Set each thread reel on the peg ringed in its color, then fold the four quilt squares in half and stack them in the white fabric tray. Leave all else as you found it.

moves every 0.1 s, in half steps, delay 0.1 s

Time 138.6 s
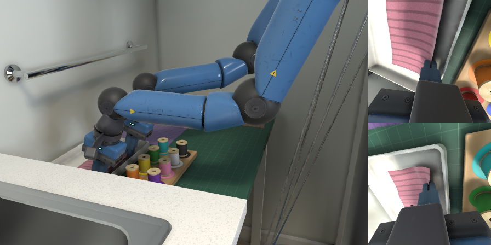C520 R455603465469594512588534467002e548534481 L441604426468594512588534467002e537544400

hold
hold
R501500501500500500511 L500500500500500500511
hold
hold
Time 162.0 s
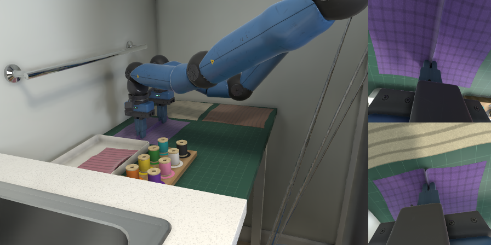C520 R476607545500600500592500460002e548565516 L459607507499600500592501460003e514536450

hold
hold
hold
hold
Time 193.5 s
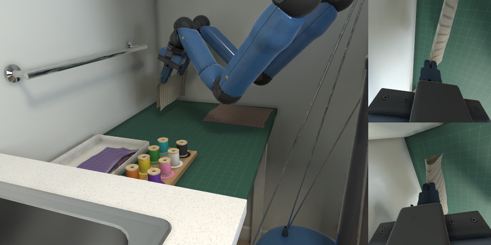C520 R494566591460590518582544463002e575561550 L476567553460590519582544463002e534560486

R492498464501508501500 L483498467501506501500
R492498464500508500500 L483498467501506501500
R492498464500506500500 L483500467499506501500
R492498464501506501500 L483500467499506501500
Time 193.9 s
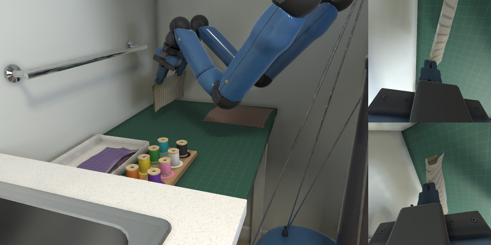C520 R492566583460590520580544459002e574561546 L473566546460589521579545459002e533563481

R492500464501506501500 L483498469501506501500
R492500464501506501500 L482498468501506501500
R492498464501506501500 L483500467500506500500
R492498464500506500500 L483500467499504501500
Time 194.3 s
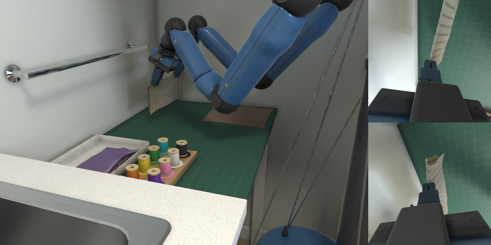C520 R490566575460589523577546456002e574562541 L469566539461589524577546455002e531565477

R493500469500506500500 L484498471500504503500
R494500476 L488498475501504501500
R497500481500504500500 L491500481500504500500
R499498487 L495500488
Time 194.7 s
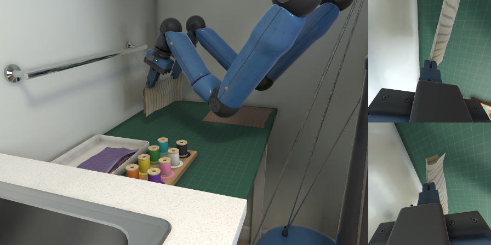C520 R488566568461589524575546453002e573562538 L466566533461589525575546453002e530566473

R499500493 L496500493
L497498497
hold
hold
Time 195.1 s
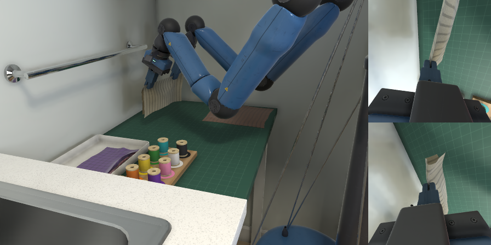C520 R488566567461589524575546453002e573562537 L465566532461589525575546452002e530566473

L500500500
hold
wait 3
B500502502
B499507513
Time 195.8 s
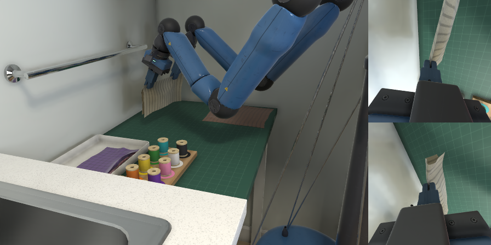C520 R488566567461589524575546453002e572562537 L465566532461589525575546452002e530566473

R500498500 B497515529
B495523545
B494529556
L498500491501500501500 B494532562
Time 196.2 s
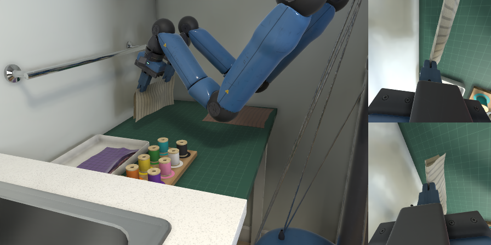C520 R475566547458589519580546461002e560562523 L457566510459589521579546460002e526566454

B494531560
L503498500 B495526552
B496519539
B498510522
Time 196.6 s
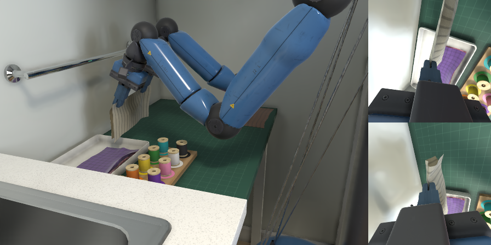C520 R459566508456589513585546475002e548562503 L447567469455588514585547475002e526566429

hold
hold
hold
hold
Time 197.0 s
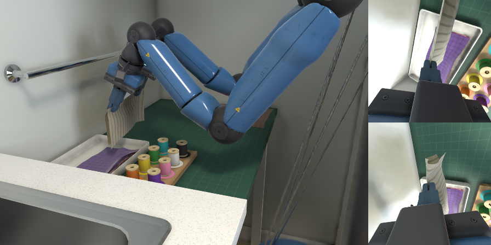C520 R457566505456589511586546477002e547562502 L446566465455588513585547476002e526566427

R502498496501500501500
hold
R501500501
hold
